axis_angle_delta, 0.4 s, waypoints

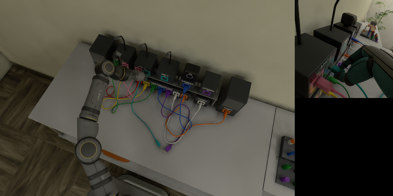R 623 152 149, 48 -6 -88, 3 -100 9, 2, tips 15 29 104, 13 49 105, 5 38 53. Base. Camera 162 -66 1000, 39 17 -91, 38 -93 -1

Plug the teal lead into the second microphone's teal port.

position: 0.8 0.2 -0.1; rotation: 0.02 0.11 -0.99 2.5; gripper: 0.0; thumb: 0.1 2.3 -1.1; index: 0.5 -2.5 -1.3; middle: 0.0 0.0 0.0
base: 0.0 0.0 0.0
